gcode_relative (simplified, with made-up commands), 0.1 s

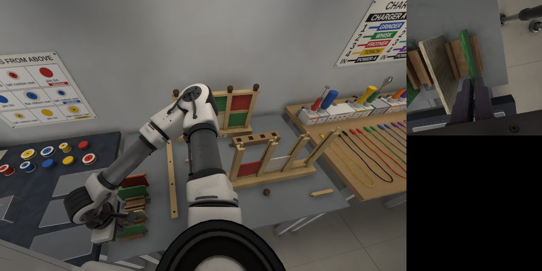R 314 326 833, 0 1 -100, -90 -43 0, 4. Base. Head 14 48. Camera 247 19 1453, 65 16 -74, 24 -97 0

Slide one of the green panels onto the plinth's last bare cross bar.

G91 G1 X0.3 Y0.2 Z2.3 A0.0 B0.0 C0.0 S0.0
